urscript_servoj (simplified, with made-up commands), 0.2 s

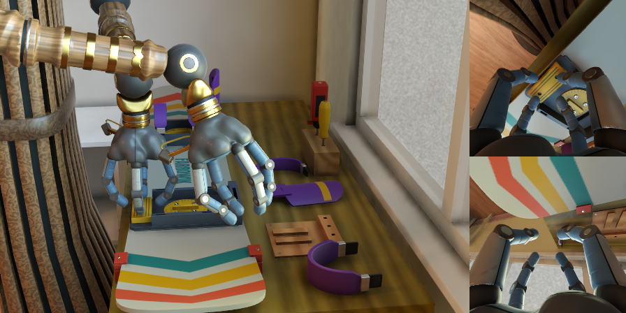R joints -33 -42 29 115 -3 -59 -12, 363 -458 188, 37 -29 -88, 85 49 20, 60, tips 0 -40 179, 40 0 179, 0 40 179, -40 0 179. L joints -54 -1 -25 82 0 -80 -13, 153 -189 83, 0 0 -100, 5 100 0, 60, tips 0 40 178, 40 0 178, 0 -39 178, -40 0 178. Torso joints 675. Base. Camera 233 -1559 743, 9 92 -38, 99 -10 -1
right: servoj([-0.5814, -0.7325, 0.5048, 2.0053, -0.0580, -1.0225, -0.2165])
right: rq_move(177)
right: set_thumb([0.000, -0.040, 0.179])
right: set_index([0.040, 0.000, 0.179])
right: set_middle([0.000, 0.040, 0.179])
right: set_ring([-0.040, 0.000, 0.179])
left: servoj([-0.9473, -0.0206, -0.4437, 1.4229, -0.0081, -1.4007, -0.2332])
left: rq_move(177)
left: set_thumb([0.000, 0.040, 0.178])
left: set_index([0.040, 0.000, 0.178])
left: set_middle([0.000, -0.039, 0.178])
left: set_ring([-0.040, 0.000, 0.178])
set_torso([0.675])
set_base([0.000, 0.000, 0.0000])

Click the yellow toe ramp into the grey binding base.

right: set_thumb([0.000, -0.039, 0.179])
right: set_index([0.039, 0.000, 0.178])
left: servoj([-0.9464, -0.0192, -0.4456, 1.4154, -0.0071, -1.3951, -0.1880])
left: rq_move(189)
left: set_thumb([0.000, 0.035, 0.176])
left: set_index([0.032, 0.000, 0.175])
left: set_middle([0.000, -0.030, 0.175])
left: set_ring([-0.031, 0.000, 0.175])
set_base([0.000, 0.000, 0.0001])
